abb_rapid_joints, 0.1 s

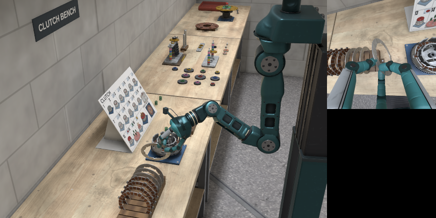R joints 5 -11 135 39 -61 120, 467 40 1022, 63 3 -78, -53 -71 -46, 13, tips 0 -21 153, 2 1 143, -18 11 153. Torso joints 760. Base. Camera 274 1362 1905, 13 -87 -47, -99 -13 -2
MoveAbsJ [4.8,-11.2,134.9,38.6,-61.1,120.1], vmax, fine, tool0;
g_MoveTo 12.7;
Set_thumb [0.0,-20.9,153.4];
Set_index [1.7,1.0,142.9];
Set_middle [-18.2,10.5,153.1];
Set_torso [760.3];
Set_base [0.0,0.0,0.0];

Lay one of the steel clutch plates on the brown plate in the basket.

MoveAbsJ [5.6,-10.9,137.4,34.1,-66.3,114.4], vmax, fine, tool0;
g_MoveTo 16.3;
Set_thumb [0.0,-19.3,152.1];
Set_index [-10.2,-5.4,132.9];
Set_middle [-17.1,9.7,152.2];
